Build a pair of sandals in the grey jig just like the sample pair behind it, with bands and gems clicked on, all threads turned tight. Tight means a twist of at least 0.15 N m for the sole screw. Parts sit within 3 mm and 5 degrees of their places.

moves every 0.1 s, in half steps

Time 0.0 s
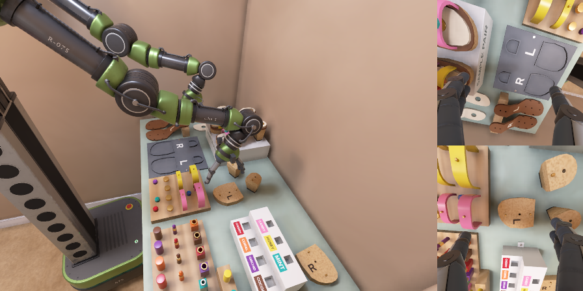C540 R514646385500600500589500546126t500425646i512574647m488574647e449562380 L476630453500600500411500455126t500575645i512426647m488426647e409551464

R498500500t500501500i500499500m500499500 L498500500
R502500502501502496500t500505500i500495500m500495500 L502502500501496496500
R511502504501502492500 L510502500499492492500
R521502506504506487500t500504500i500496500m500496500 L516502501500484488500
R531502507505508483500t500504500i500496500m500496500 L520498501500476486500
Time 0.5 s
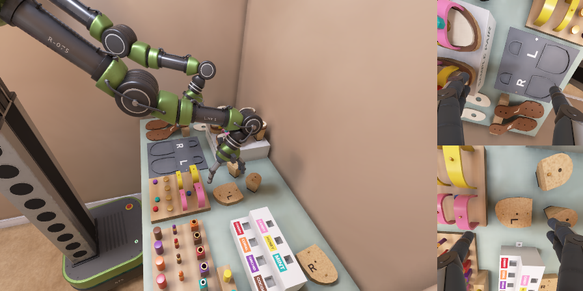C540 R515646385503600501590497545121t500430646i512568647m488568647e449562380 L478630453503600500413503451126t500575645i512426647m488426647e408552465

R537496510506520479500t500504500i500496500m500496500 L512490502500460488500
R542486515508534477500t500506502i500496501m500496501 L498480502497442493500
R542472517510554477500t500522503i500484503m500484503 L475468502494424501500
R535460518512572480500t500506501i500496501m500496501 L455456502493410507500
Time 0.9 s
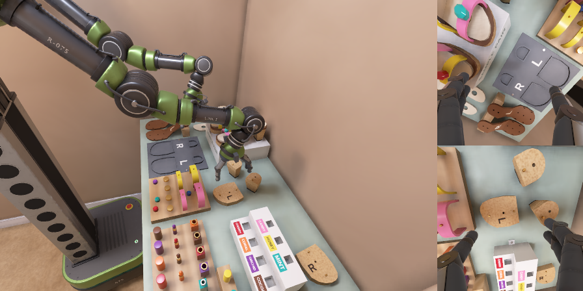C540 R522644387515599503594485529103t500440648i512561648m488561648e448562379 L479628453507600501430506429126t500575645i512426647m488426647e402559466

R529450519515588482500t500515501i500488501m500488501 L442452504494406511500
R523444520518598487500t500488497i500508497m500508497 L439452504494408511500
R513438520522604492500 L447454503496408510500
R501434520522606500500i500509498m500509498 L455456502497404506500
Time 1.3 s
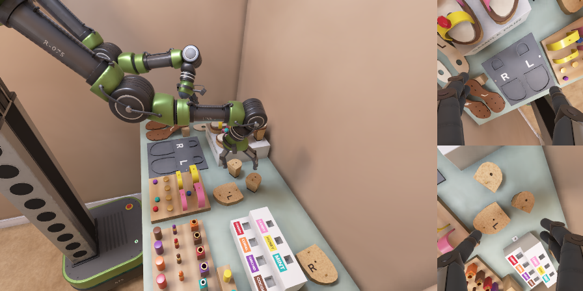C540 R527636391525597501595476478104t500439647i512560647m488560647e445565376 L470620454502600501473501404126t500575645i512426647m488426647e388571469

R486428520523606508500 L463458504497400504500
R470424521524606516500 L467458503498400502500
R458420521523604520500 L471462501498410500500
R448416522522604524500 L475468502500424500500
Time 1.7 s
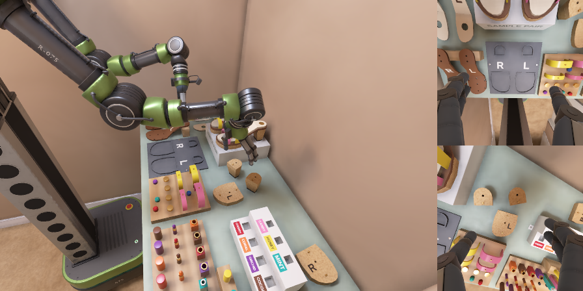C540 R524624394519598500567487427112t500435646i512564647m488564647e439570374 L465613454500600500527500404126t500575645i512426647m488426647e377578469

R444416519518606525500 L482478501500446500500
R442414517514606525500 L488486500500464500500
R444418517508604522500 L494492501500480500500
R449422516505602519500 L496498501
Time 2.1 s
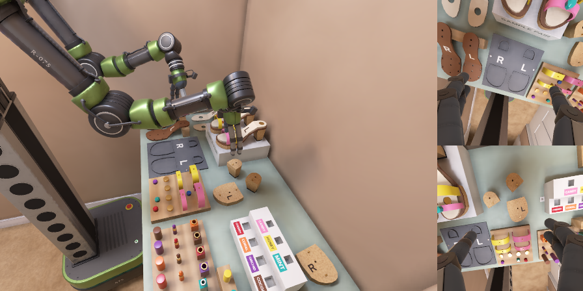C540 R516610397507600501516499401112t500435646i512564647m488564647e431575373 L463610455500600500551500414126t500575645i512426647m488426647e372580468

R459434515502592514500
R473446514500578510500
R486460512501558504500
R492474509500538502500
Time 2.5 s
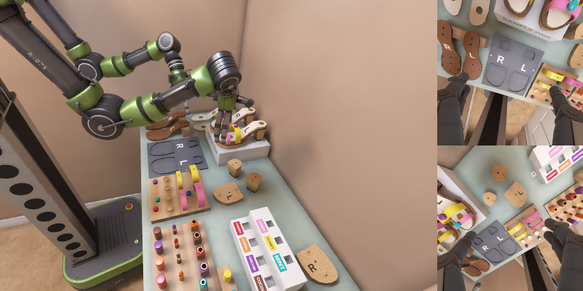C540 R511600399500600500470500405112t500435646i512564647m488564647e426578374 L463610455500600500552500415126t500575645i512426647m488426647e372580468

R495486505500522500500
hold
hold
hold
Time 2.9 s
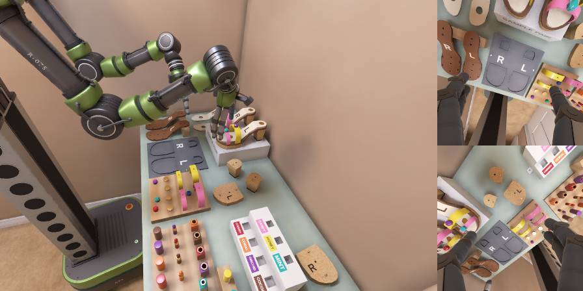C540 R510598400500600500461500408112t500435646i512564647m488564647e425578374 L463610455500600500552500414126t500575645i512426647m488426647e372580468

hold
hold
hold
R496502499 L496502499
hold
hold
L496502499
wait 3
B501497499
B503490496
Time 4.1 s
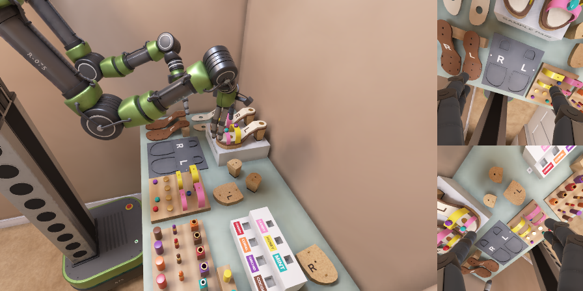C540 R510599400500600500461500408112t500435646i512564647m488564647e425579374 L463610454500600500552500414126t500575645i512426647m488426647e372580468

B506479492
B509468488
B512458485
B514450482
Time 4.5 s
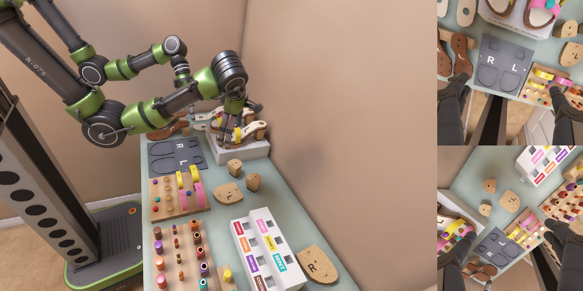C540 R518598386500600499458500409112t500435646i512564647m488564647e432579362 L472610442500600500549500413126t500575645i512426647m488426647e382580458

B515444480
B516440479
B516439478
B516439478
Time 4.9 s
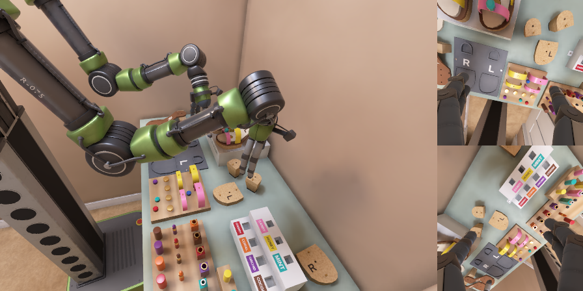C540 R533599356500600500453500412112t500435646i512564647m488564647e446579338 L491610415500600500544500410126t500575645i512426647m488426647e401580436

B515441478
B515445480
L496500502 B513452482
B511460485
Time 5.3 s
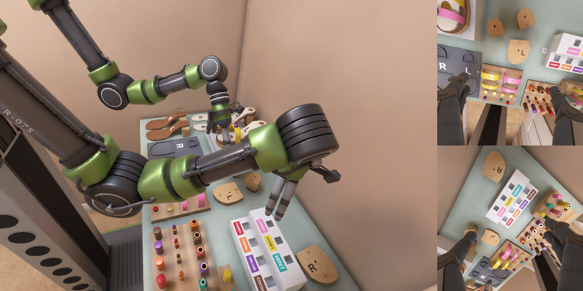C540 R546599326500600500448500415112t500435646i512564647m488564647e457579314 L507610387500600500538500408126t500575645i512426647m488426647e419580415

B508469489
B506479493
B503490496
hold
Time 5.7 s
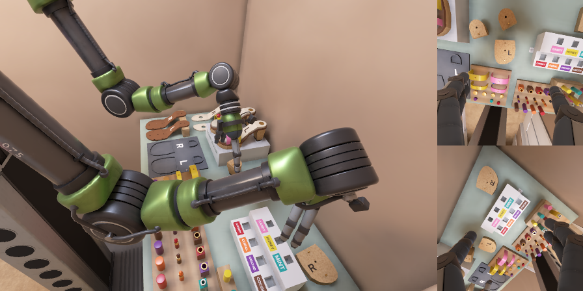C540 R550599314500600500446500416112t500435646i512564647m488564647e462579304 L513610376500600500536500407126t500575645i512426647m488426647e425580406

hold
hold
hold
hold
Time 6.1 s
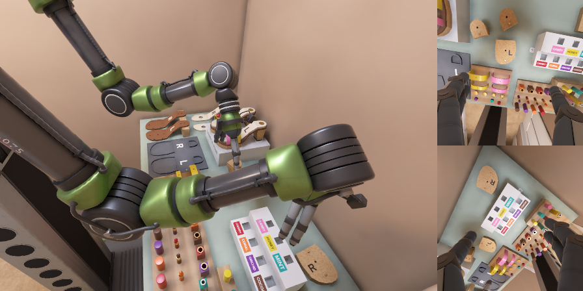C540 R550599315500600500446500416112t500435646i512564647m488564647e462579304 L513610377500600500536500407126t500575645i512426647m488426647e425580406

hold
hold
hold
hold
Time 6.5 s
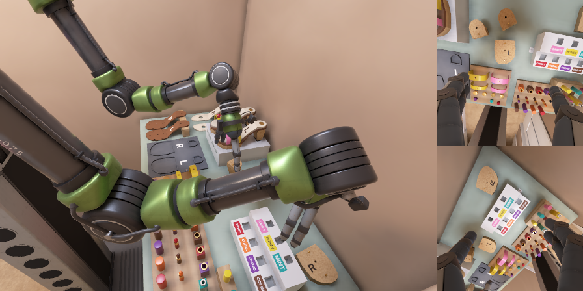C540 R550599314500600500446500416112t500435646i512564647m488564647e462579304 L513610377500600500536500407126t500575645i512426647m488426647e425580406

R498506500 L498506500
R498516500e500514500 L498516500e500514500
R498530500e500528500 L498530500e500528500
R496544500e500544500 L498544500e500544500
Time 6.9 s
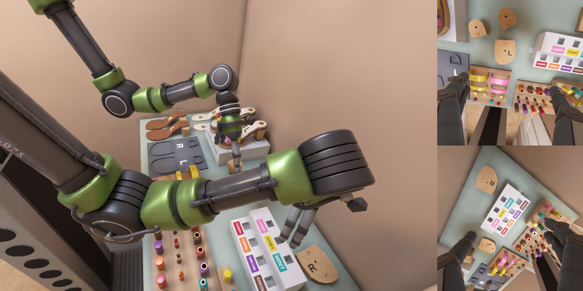C540 R550601314500600500446500416112t500435646i512564647m488564647e462580304 L513612377500600500536500407126t500575645i512426647m488426647e425582406

R498556500e500552500 L498556500e500552500
R498564500e498556500 L498564500e498556500
R498566500e498558500 L498566500e498558500
R498562500e498558500 L498562500e498558500
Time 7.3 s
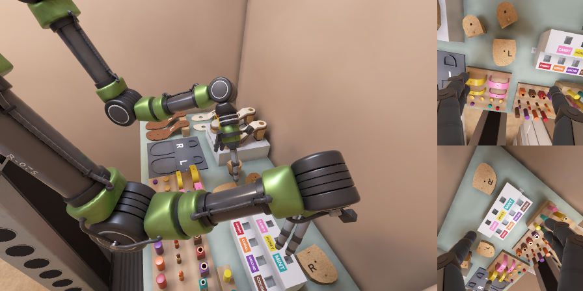C540 R550610314500600500446500416112t500435646i512564647m488564647e461589304 L513621377500600500536500407126t500575645i512426647m488426647e425590406

R498560500e500558500 L498560500e500558500
R498558500e500558500 L498558500e500558500
R498558500e500558500 L498558500e500558500
R498558500e500558500 L498558500e500558500
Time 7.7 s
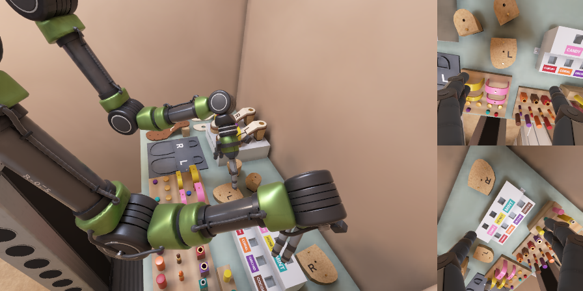C540 R550620314500600500446500416112t500435646i512564647m488564647e461598304 L513631377500600500536500407126t500575645i512426647m488426647e425600406

R498558502e500558500 L498558500e500558500
R496558502e500558500 L498558500e500558500
R496556502e500558500 L498558502e500558500
R498558500e500558500 L498558502e500558500
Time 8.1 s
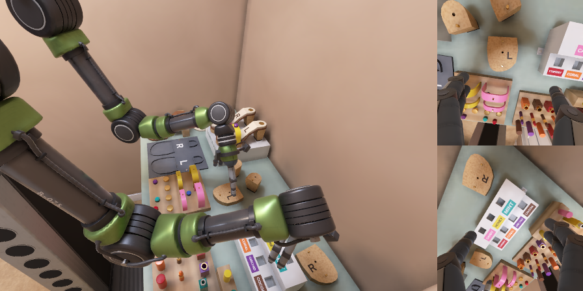C540 R550629314500600500446500416112t500435646i512564647m488564647e461607304 L513640377500600500536500407126t500575645i512426647m488426647e425609406

R498558500e500558500 L498558502e500558500
R498558500e500558500 L498558500e500558500
R498558500e500558500 L498558500e500558500
R498554500e502556500 L498556500e502556500
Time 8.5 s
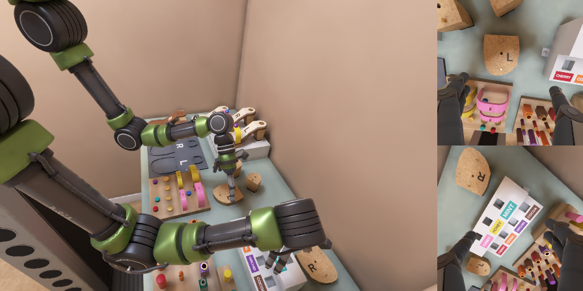C540 R550638314500600500446500416112t500435646i512564647m488564647e461617304 L513649377500600500536500407126t500575645i512426647m488426647e425618406

R498548500e504554500 L498548500e502556500
R498536500e506546500 L498536500e504546500
hold
hold
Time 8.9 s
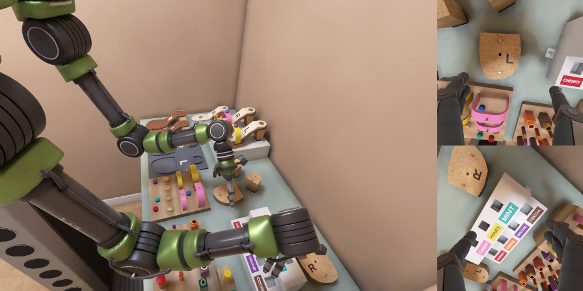C540 R550645314500600500446500416112t500435646i512564647m488564647e462624304 L513656377500600500536500407126t500575645i512426647m488426647e425626406

hold
hold
R512496502500506500500
R530490504500512500500
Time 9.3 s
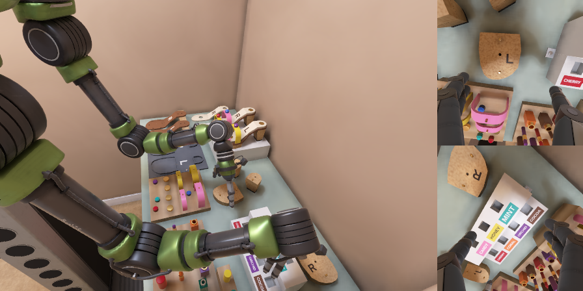C540 R551644314500600500445500417112t500435646i512564647m488564647e462625304 L513656377500600500536500407126t500575645i512426647m488426647e425626406

R562486506500524500500
R586488507500536500500
R608494509500544498500
R620500509500550498500
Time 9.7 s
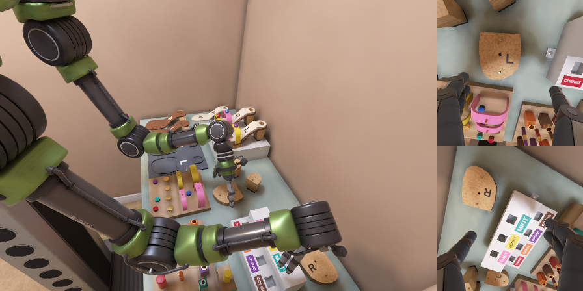C540 R565643316499600500430500429112t500435646i512564647m488564647e471620305 L513656377500600500536500407126t500575645i512426647m488426647e425626406

R624512509500550498500
R622528511500550498500
R608556509500544498500
R588580507500536498500
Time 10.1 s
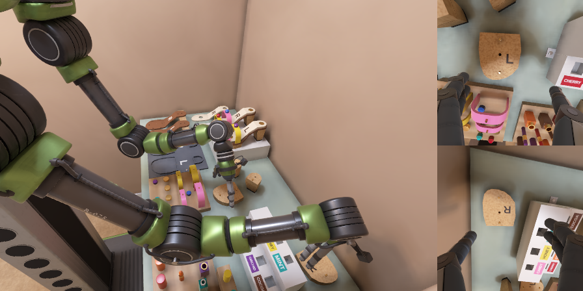C540 R584648317499600500414499450112t500435646i512564647m488564647e483610307 L513656377500600500536500407126t500575645i512426647m488426647e425626406

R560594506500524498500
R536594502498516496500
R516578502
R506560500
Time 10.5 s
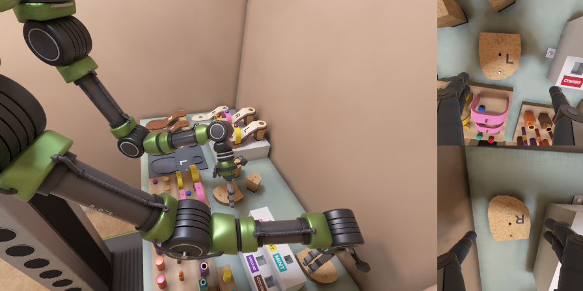C540 R590662318500600500409500458112t500435646i512564647m488564647e488606308 L513656377500600500536500407126t500575645i512426647m488426647e425626406

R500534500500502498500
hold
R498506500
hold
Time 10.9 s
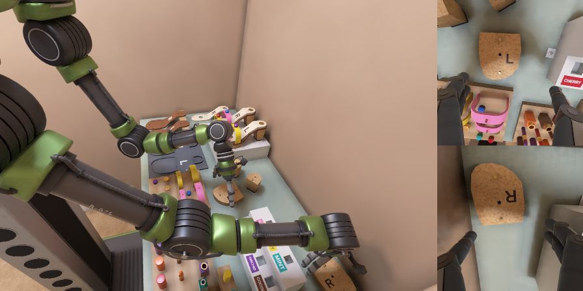C540 R591665318500600500409500458112t500435646i512564647m488564647e488606308 L513656377500600500536500407126t500575645i512426647m488426647e425626406

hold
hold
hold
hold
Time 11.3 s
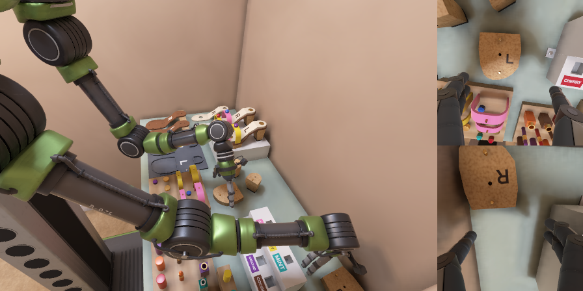C540 R591665318500600500409500458112t500435646i512564647m488564647e488606308 L513656377500600500536500407126t500575645i512426647m488426647e425626406

R498484500t500494500i500506500m500506500 L498484500
R496462500 L498462500
R494428502500498500500 L498434500
R490400506 L498418500
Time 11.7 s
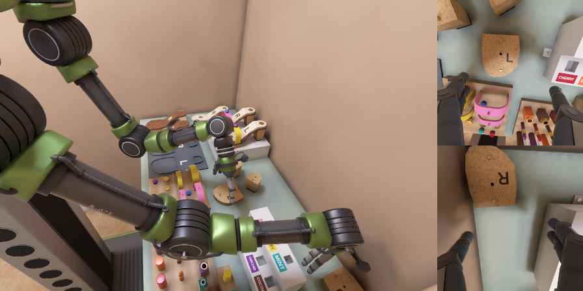C540 R590658318500600500409500458124t500429645i512570647m488570647e488606308 L513650377500600500536500407126t500575645i512426647m488426647e427626406

R482376512500496500500 L498422500
R472364520500494500500 L498440500
R452366532500490500500 L498466502
R434378546500484502500
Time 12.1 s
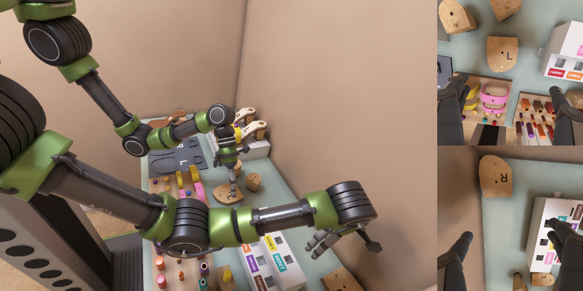C540 R586637321501600500411501455124t500429645i512570647m488570647e487607309 L513640377500600500536500407126t500575645i512426647m488426647e431624405

R412408563500480502500
R397436575500476502500 L498500500
R383466585500474502500
R379486589500472502500
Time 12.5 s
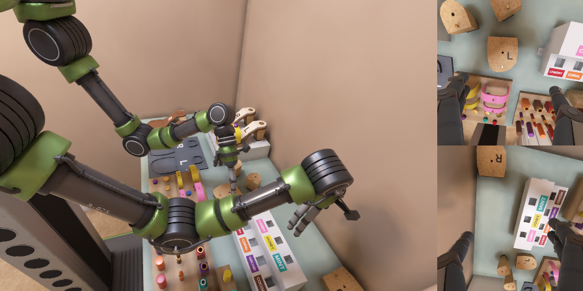C540 R570626333501600500417501444124t500429645i512570647m488570647e481612313 L513640377500600500536500407126t500575645i512426647m488426647e431624405

R379500589500472502500
R387508583500472502500
R406514567500478502500
R432518548500484500500
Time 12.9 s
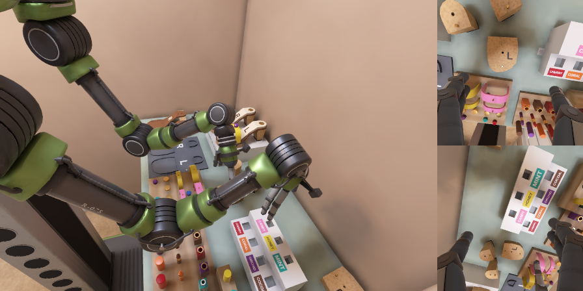C540 R553627345501600500426500433124t500429645i512570647m488570647e471619317 L513640377500600500536500407126t500575645i512426647m488426647e431624405

R460516528500490500500
R480510514
hold
R496502500
hold
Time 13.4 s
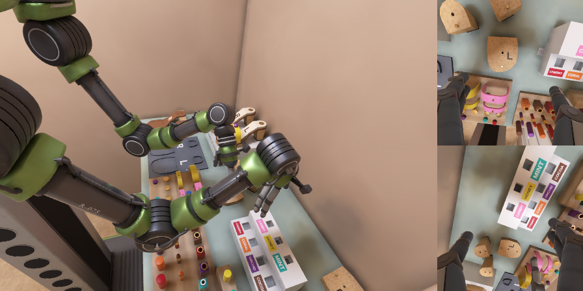C540 R550629348501600500428500430124t500429645i512570647m488570647e467621318 L513640377500600500536500407126t500575645i512426647m488426647e431624405

hold
B500496500
B501485500
B501470500
B502456500
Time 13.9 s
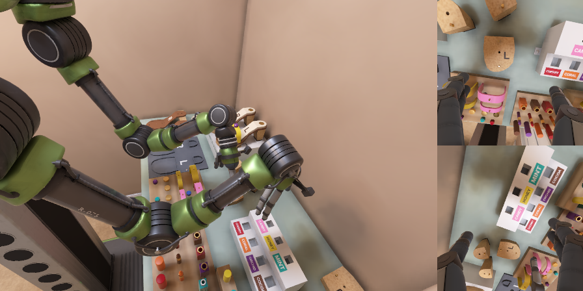C540 R551628344501600499428500430124t500429645i512570647m488570647e469621313 L515640373500600499536499407126t500575645i512426647m488426647e433624400

B502448500
B502447500
B501453500
R496500504500500500500 B501464500
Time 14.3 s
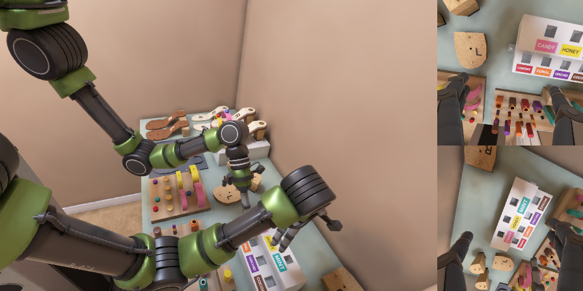C540 R559629321500600500428500430124t500429645i512570647m488570647e476621292 L522640351500600500536500407126t500575645i512426647m488426647e440624380

B501478500
hold
hold
R496498506
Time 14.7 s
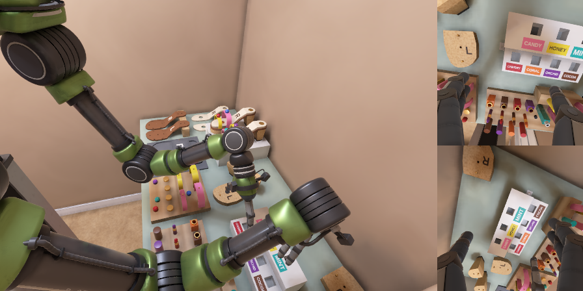C540 R560629317500600500428500430124t500429645i512570647m488570647e478621287 L524640346500600500536500407126t500575645i512426647m488426647e442624374

hold
hold
hold
hold
